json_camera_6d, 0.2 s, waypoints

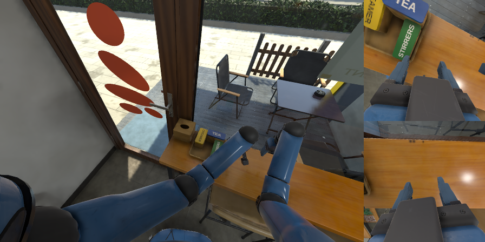R 473 179 760, 4 63 78, 98 11 -14, 62. L 270 152 758, 4 43 90, 99 11 -10, 70. Base. Camera 1741, 0 -68 -73
{"right": {"position": [0.473, 0.179, 0.760], "rotation": [0.174, -0.768, 0.616, 0.984, 0.112, -0.138], "gripper": 0.062}, "left": {"position": [0.270, 0.152, 0.758], "rotation": [0.139, -0.895, 0.423, 0.989, 0.108, -0.097], "gripper": 0.070}, "base": [0.000, 0.000, 0.000]}

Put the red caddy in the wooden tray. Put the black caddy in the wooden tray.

{"right": {"position": [0.474, 0.179, 0.760], "rotation": [0.174, -0.769, 0.616, 0.984, 0.113, -0.137], "gripper": 0.062}, "left": {"position": [0.272, 0.153, 0.758], "rotation": [0.140, -0.895, 0.423, 0.989, 0.109, -0.096], "gripper": 0.070}, "base": [-0.004, -0.026, -0.010]}
